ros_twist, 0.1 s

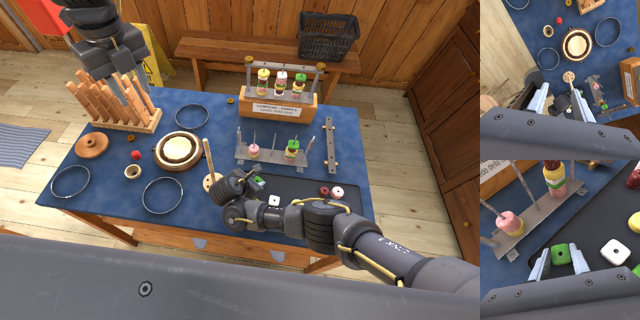R 495 -8 21, 56 -43 -71, -61 -80 0, 37. L 466 280 421, 0 0 -100, 78 -62 0, 44. Base. Head 7 58. Camera 118 9 756, 53 6 -85, 12 -99 0

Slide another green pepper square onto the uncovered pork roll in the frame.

right_twist: {linear: {x: 0.000, y: 0.000, z: 0.000}, angular: {x: 0.00, y: 0.00, z: 0.00}}
right_gripper: {position: 0.031}
left_twist: {linear: {x: 0.000, y: 0.000, z: 0.000}, angular: {x: 0.00, y: 0.00, z: 0.00}}
left_gripper: {position: 0.044}
cmd_vel: {linear: {x: 0.000, y: 0.000}, angular: {z: 0.00}}
head: {pan: 0.00, tilt: 0.00}
